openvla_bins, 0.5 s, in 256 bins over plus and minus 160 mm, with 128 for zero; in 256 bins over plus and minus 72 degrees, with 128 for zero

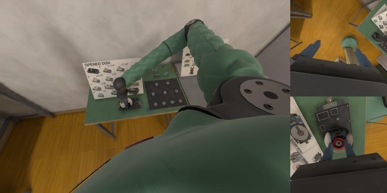R -148 37 804, -1 53 85, 14 84 -52, 34. L -678 -7 151, 0 53 85, 85 -44 28, 110. Base. Head -32 58. Camera 770, 1 -53 -85

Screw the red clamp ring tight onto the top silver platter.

128 131 131 128 128 128 57 128 128 128 128 128 128 255 128 128 128 128 128
